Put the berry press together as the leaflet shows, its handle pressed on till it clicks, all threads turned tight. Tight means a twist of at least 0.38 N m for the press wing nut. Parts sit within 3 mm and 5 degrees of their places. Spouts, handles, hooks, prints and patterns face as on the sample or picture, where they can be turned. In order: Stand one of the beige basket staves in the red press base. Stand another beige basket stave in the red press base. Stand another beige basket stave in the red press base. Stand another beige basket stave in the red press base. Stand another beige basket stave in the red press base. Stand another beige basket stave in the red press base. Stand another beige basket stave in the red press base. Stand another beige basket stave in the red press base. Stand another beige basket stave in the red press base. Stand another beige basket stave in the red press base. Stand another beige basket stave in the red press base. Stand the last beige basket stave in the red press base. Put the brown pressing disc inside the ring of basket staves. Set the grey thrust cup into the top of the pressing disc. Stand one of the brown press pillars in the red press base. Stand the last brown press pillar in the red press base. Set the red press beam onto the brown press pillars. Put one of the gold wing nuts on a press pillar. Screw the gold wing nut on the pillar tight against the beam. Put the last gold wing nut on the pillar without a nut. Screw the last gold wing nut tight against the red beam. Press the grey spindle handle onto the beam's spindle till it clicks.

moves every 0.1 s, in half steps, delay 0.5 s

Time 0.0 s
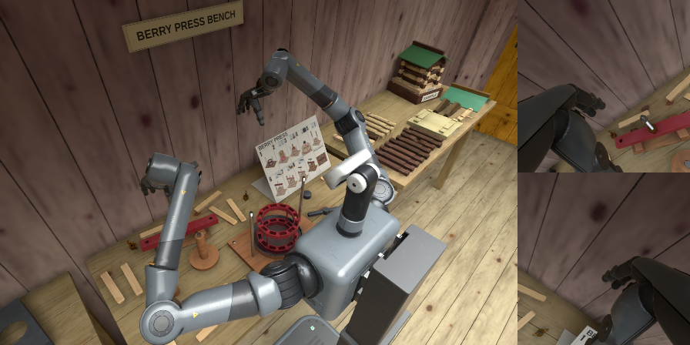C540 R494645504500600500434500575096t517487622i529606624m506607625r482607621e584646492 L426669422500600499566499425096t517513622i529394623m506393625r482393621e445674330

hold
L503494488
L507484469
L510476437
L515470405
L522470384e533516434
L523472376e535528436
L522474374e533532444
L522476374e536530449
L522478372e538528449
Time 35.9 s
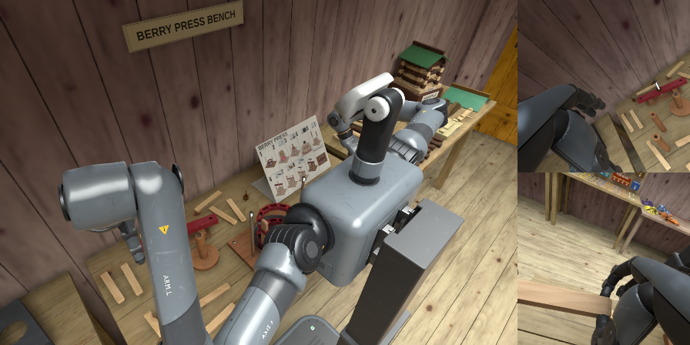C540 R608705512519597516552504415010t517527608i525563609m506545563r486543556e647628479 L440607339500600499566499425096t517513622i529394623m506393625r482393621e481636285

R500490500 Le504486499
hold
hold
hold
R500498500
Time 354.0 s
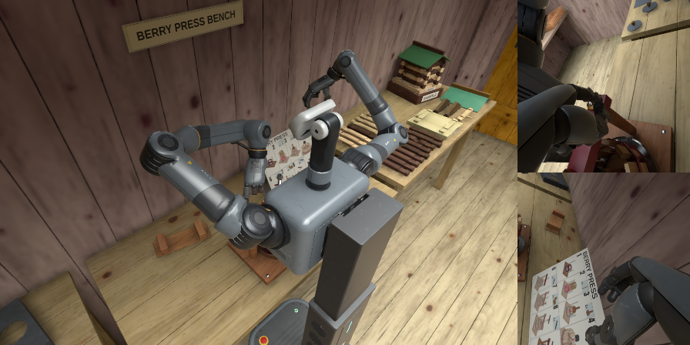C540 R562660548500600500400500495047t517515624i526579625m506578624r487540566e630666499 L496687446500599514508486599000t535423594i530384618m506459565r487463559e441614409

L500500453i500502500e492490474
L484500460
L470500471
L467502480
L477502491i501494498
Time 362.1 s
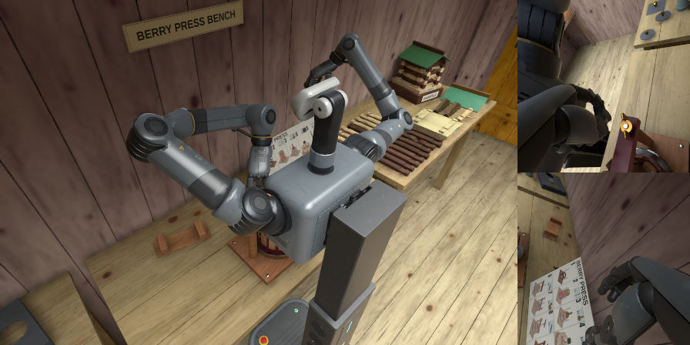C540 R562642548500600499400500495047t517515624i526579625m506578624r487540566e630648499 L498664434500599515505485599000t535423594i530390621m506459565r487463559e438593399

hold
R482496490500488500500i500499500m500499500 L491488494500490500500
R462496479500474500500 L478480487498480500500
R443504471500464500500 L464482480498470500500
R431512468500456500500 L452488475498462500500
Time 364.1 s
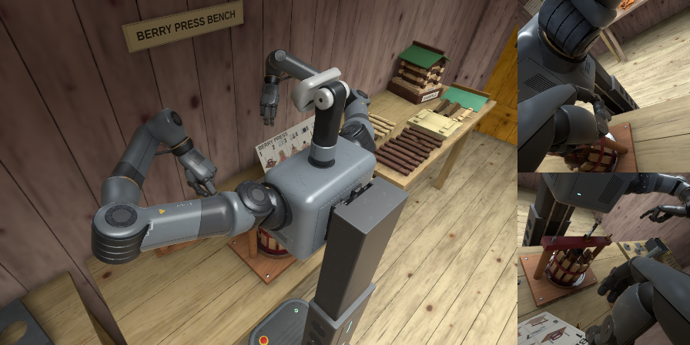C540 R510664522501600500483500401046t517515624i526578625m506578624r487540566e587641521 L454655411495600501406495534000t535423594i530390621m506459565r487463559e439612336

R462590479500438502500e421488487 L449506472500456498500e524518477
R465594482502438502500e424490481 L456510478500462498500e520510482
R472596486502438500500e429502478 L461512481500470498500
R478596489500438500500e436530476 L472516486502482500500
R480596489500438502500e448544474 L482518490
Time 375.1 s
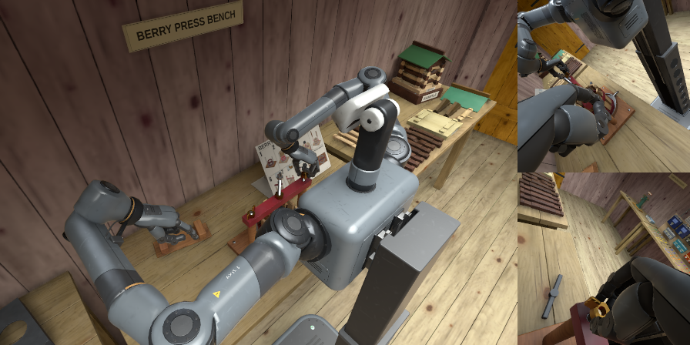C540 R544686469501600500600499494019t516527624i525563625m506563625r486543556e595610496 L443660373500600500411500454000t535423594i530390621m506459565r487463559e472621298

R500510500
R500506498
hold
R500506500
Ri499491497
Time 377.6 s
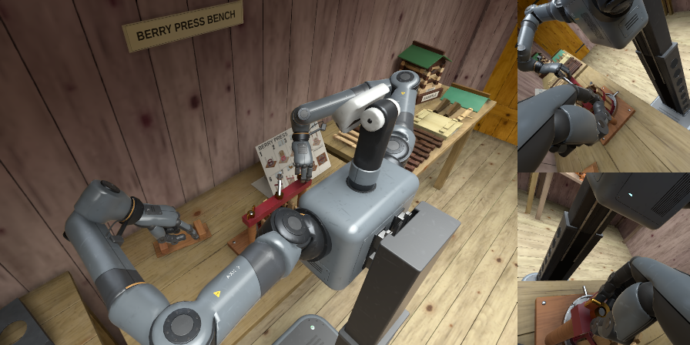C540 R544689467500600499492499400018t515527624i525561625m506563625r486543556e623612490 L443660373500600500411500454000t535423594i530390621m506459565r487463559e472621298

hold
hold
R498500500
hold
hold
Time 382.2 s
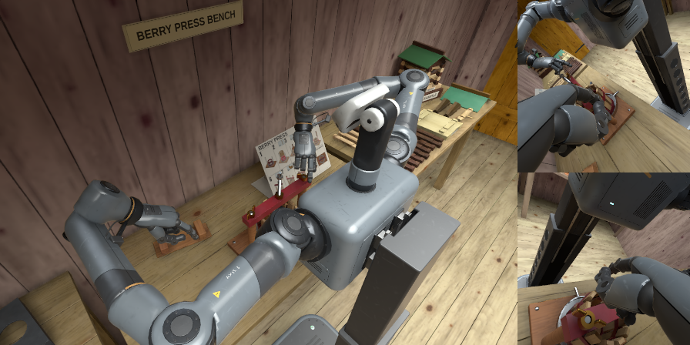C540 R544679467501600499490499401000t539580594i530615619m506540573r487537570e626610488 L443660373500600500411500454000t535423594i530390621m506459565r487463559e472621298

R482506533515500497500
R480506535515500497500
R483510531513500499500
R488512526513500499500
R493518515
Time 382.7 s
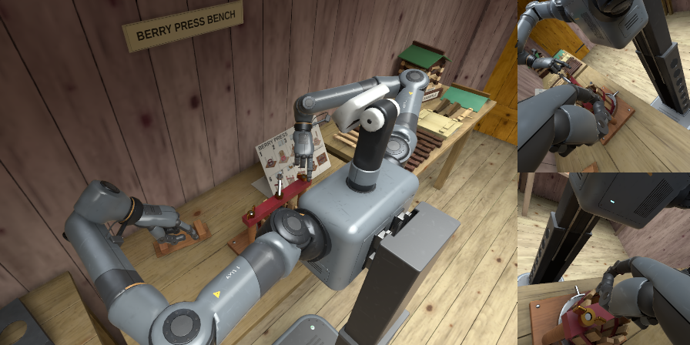C540 R543680470501600502490502401000t535578595i530610620m506540565r487537559e625610488 L443660372500600500411500454000t535423594i530390621m506459565r487463559e472621298

R499522506e491498502
R492520510
R477508521
R478502534
R490500545
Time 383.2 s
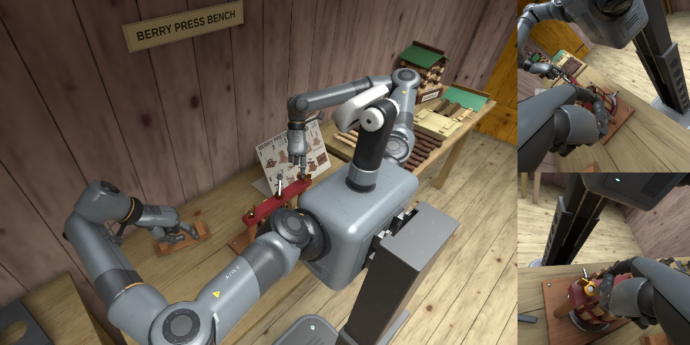C540 R538683478503599513490513401000t535578595i530610620m506540565r487537559e620610491 L443660373500600500411500454000t535423594i530390621m506459565r487463559e472621298

R510500545
R528500539i500497501
R541502526502500500500i500496502
R549500511i500495502
R549500492
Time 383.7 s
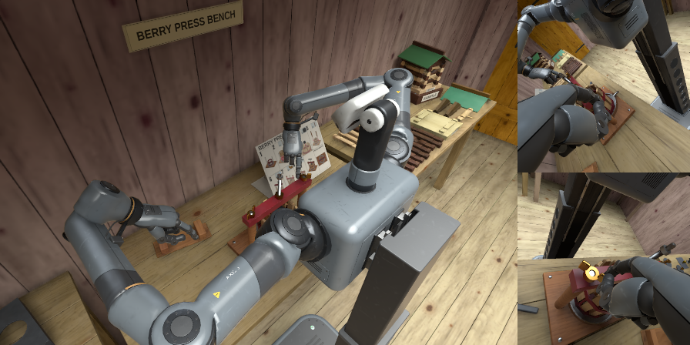C540 R535686484503599513490513401000t535578595i530613619m506540565r487537559e616611492 L443660372500600500411500454000t535423594i530390621m506459565r487463559e472621298

R541500472
R526500459
R508500453
R490500455i500503499
R472500459e475490509
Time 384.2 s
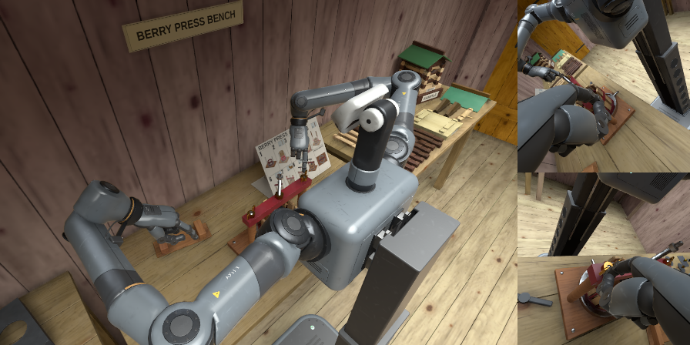C540 R545686489502599514490514402000t535578595i529608621m506540565r487537559e625612489 L443660373500600500411500454000t535423594i530390621m506459565r487463559e472621298

R459500472
R451500489i501505498
R453500510i501506498
R459500528i501505498
R475500539
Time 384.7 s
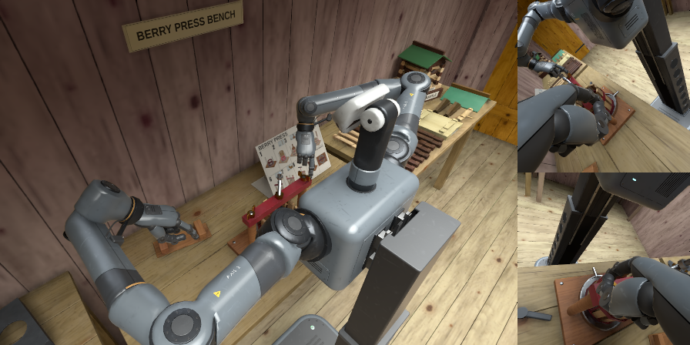C540 R546686478503599514490514401000t535578595i529605622m506540565r487537559e626611488 L443660373500600500411500454000t535423594i530390621m506459565r487463559e472621298

R492500547i500499500
R510502547
R528502539
R541500526
R549500511i499494503
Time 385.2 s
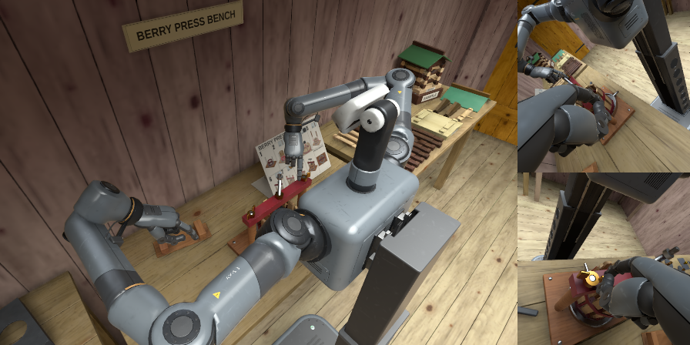C540 R535686482503599514491514401000t535578595i530615619m506540565r487537559e616611492 L443660372500600500411500454000t535423594i530390621m506459565r487463559e472621298

R547500490i499494503
R543502473i500495502
R528500459e524492485
R508500453
R488500452i500503499
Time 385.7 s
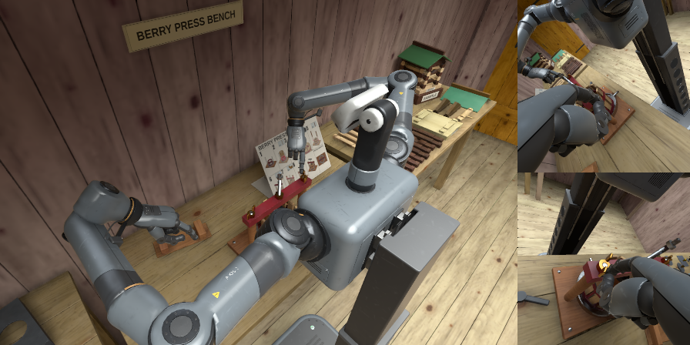C540 R542686490502599514490514402000t535578595i530613619m506540565r487537559e622612490 L443660372500600500411500454000t535423594i530390621m506459565r487463559e472621298

R472500459
R459500474
R451500491i501506498
R453500510i501506498
R459500528i500504498
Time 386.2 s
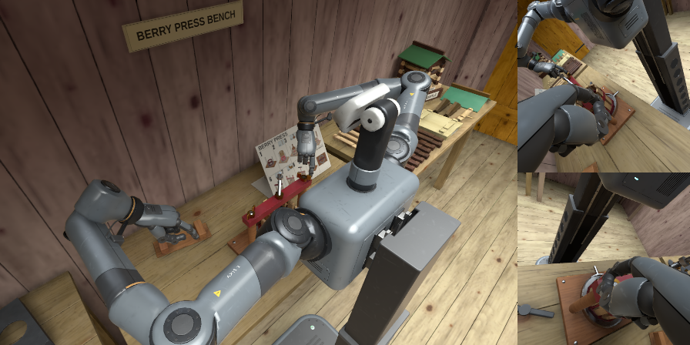C540 R547686480503599514490514402000t535578595i529604622m506540565r487537559e628611487 L443660373500600500411500454000t535423594i530390621m506459565r487463559e472621298

R475500539
R494500548e487498503
R512500546i500499501
R528500539
R541500526i500497502
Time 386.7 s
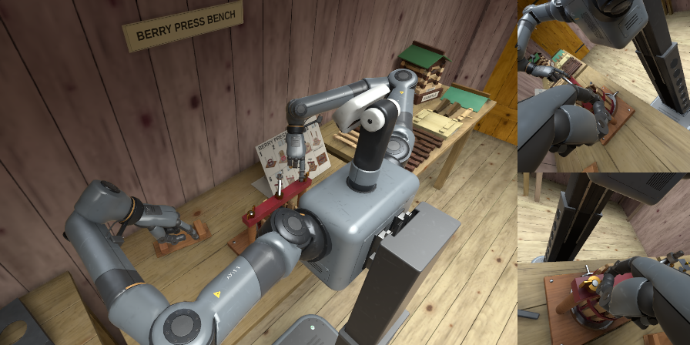C540 R536686480503599514491514401000t535578595i530613619m506540565r487537559e617611492 L443660372500600500411500454000t535423594i530390621m506459565r487463559e472621298

R549500509i500495502
R547502490i499494502
R543502473i500495502
R528500459i500497501
R508500453
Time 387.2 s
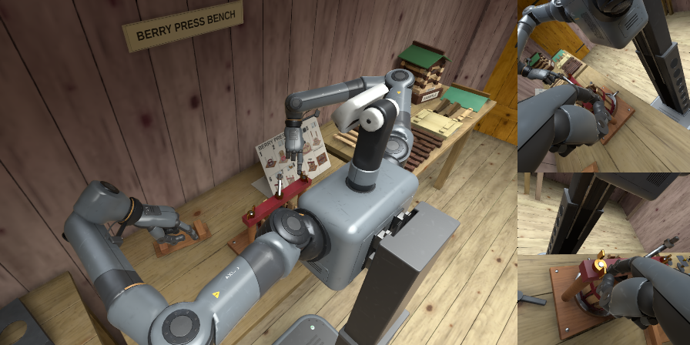C540 R539686490503599514490514401000t535578595i530616618m506540565r487537559e620611491 L443660372500600500411500454000t535423594i530390621m506459565r487463559e472620298

R490500455
R472500459
R459500474
R451500491i501505499e453494518
R455500510i501505498e458494515
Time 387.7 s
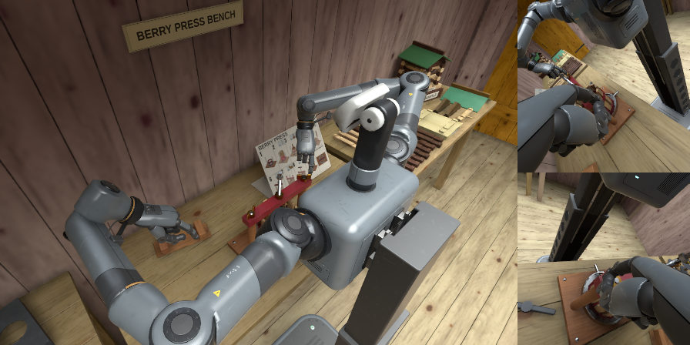C540 R548687483502599514490514402000t535578595i529604622m506540565r487537559e628611487 L443660373500600500411500454000t535423594i530390621m506459565r487463559e472620298

R463500529i501505498
R476500527
R491500514
Ri500498501
R502500502
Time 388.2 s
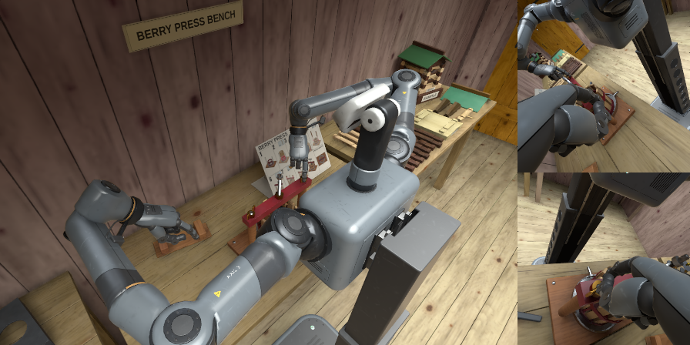C540 R539687478503599514491514401000t535578595i529610621m506540565r487537559e619611491 L443660373500600500411500454000t535423594i530390621m506459565r487463559e472621298

Ri500496502
R499500512i500495502
R497500530
R505502540i500495502
R520502539i500495502
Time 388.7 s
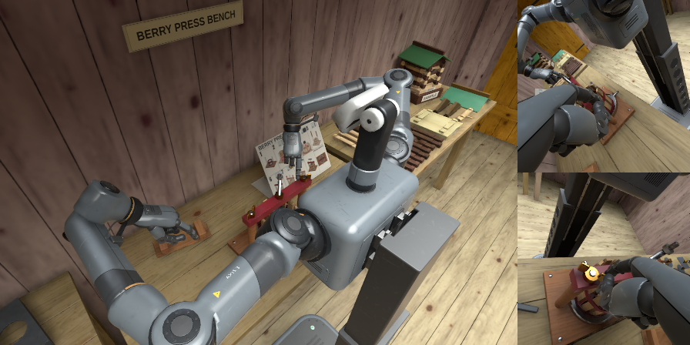C540 R535687481503599514490514401000t535578595i530614619m506540565r487537559e616611492 L443660372500600500411500454000t535423594i530390621m506459565r487463559e472621298

R535500528i499494502
R542500515
R545500500
R542500485
R531500472
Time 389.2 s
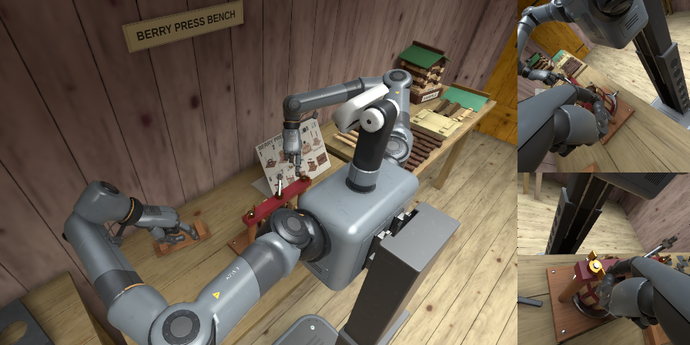C540 R537687488503599514490514401000t535578595i530612620m506540565r487537559e617612492 L443660372500600500411500454000t535423594i530390621m506459565r487463559e472621298

R516502463i500501500
R507500469
Ri500503499
Ri501504499
R498500498
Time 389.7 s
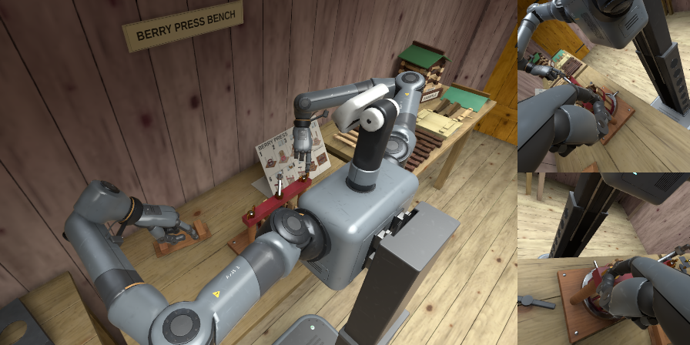C540 R547687487502599514490514402000t535578595i529605622m506540565r487537559e627612488 L443660373500600500411500454000t535423594i530390621m506459565r487463559e472621298

Ri501506498
hold
R499500496
R498498491i501506498
R497498487i501507497
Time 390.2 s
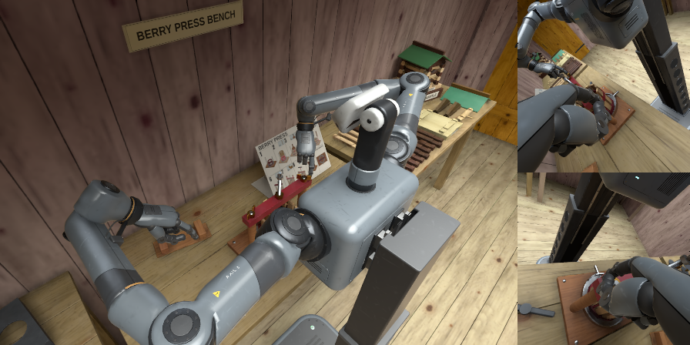C540 R548687484503599514490514401000t535578595i529605623m506540565r487537559e628612488 L443660373500600500411500454000t535423594i530390621m506459565r487463559e472621298

R495500485
R495498487i501508497
R493498486i501508497e494492501
R493498486i501508497
R490498488i501508496
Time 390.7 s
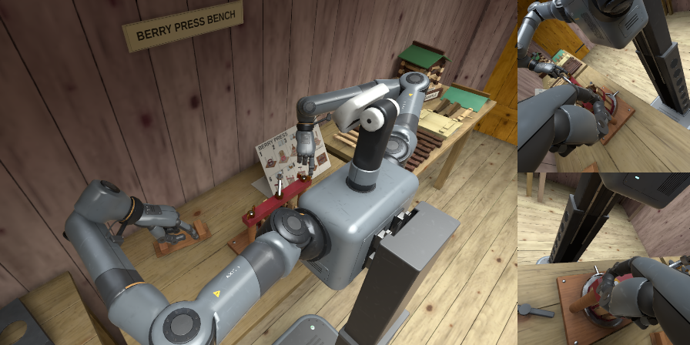C540 R547687482503599514490514401000t535578595i529606622m506540565r487537559e628612488 L443660373500600500411500454000t535423594i530390621m506459565r487463559e472621298

R488498487
R487498487i501509496
R485498486i501509496
R484498488
R482498488i501510496
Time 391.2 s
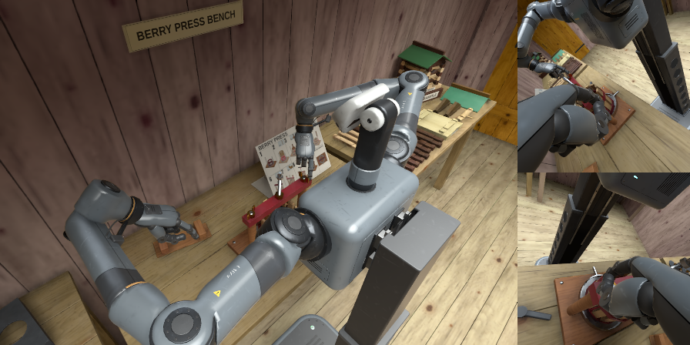C540 R546687480503599514491514401000t535578595i529608621m506540565r487537559e626611488 L443660373500600500411500454000t535423594i530390621m506459565r487463559e472621298

R497498495500502500500i501512495
hold
Ri501509496
Ri501507497
Ri501507497
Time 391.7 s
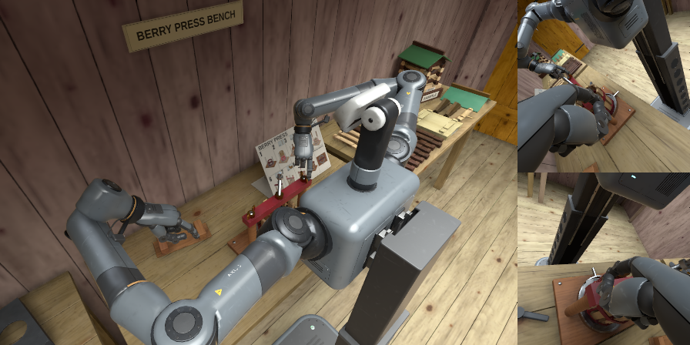C540 R545687479503599514492514401000t535578595i529606621m506540565r487537559e624611489 L444660373500600500411500454000t535423594i530390621m506459565r487463559e472621298

Ri501505498
R495498497500504502500
R498498502i500503499
R495500503i500501499
R484500497
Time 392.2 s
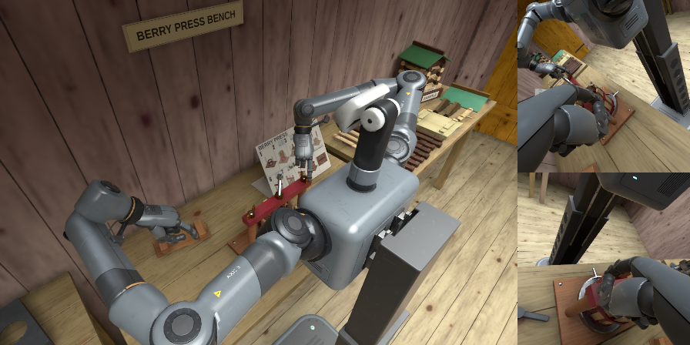C540 R545687479503599514493514401000t535578595i530615619m506540565r487537559e625611489 L443660373500600500411500454000t535423594i530390621m506459565r487463559e472621298

R474498490i500499500
R467498491
R461498491i500501500
R456498496i500501500
R455498500i500501500
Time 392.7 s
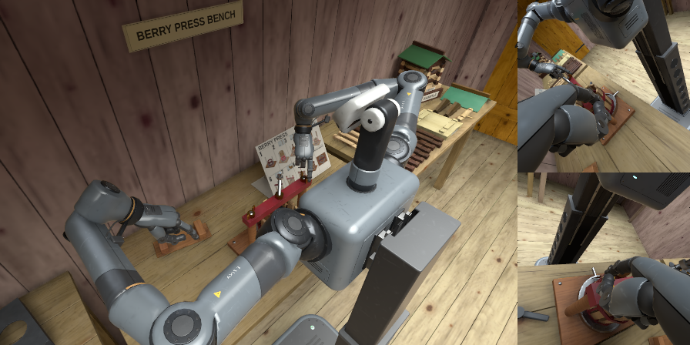C540 R545687479503599514492514401000t535578595i530614619m506540565r487537559e625611489 L443660372500600500411500454000t535423594i530390621m506459565r487463559e472621298

R459498501 L486506497
hold
hold
R475498501
R487498501
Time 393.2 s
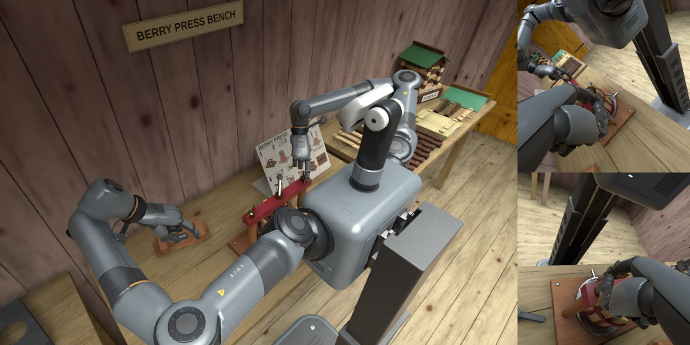C540 R542687478503599513496513401000t535578595i530612620m506540565r487537559e620611491 L445659373500600500411500454000t535423594i530390621m506459565r487463559e472621298

R498498502
R506498501i500499500
R504490501
R502480502i500499500 L500500502
R502474502i500498500 L501498504
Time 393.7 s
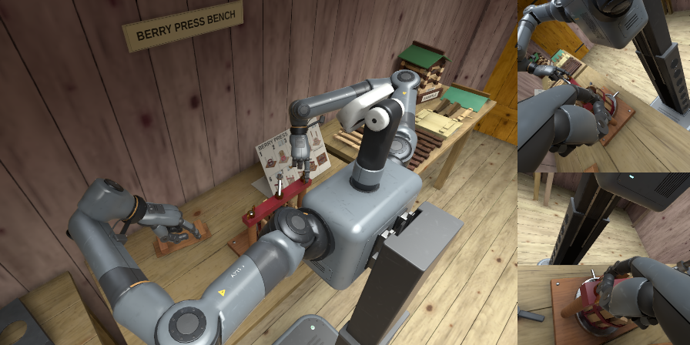C540 R542687478503599513496513401000t535578595i530612620m506540565r487537559e621611491 L444660373500600500411500454000t535423594i530390621m506459565r487463559e472621298

R500476502
R500486502500504500500
hold
Ri500501500
hold
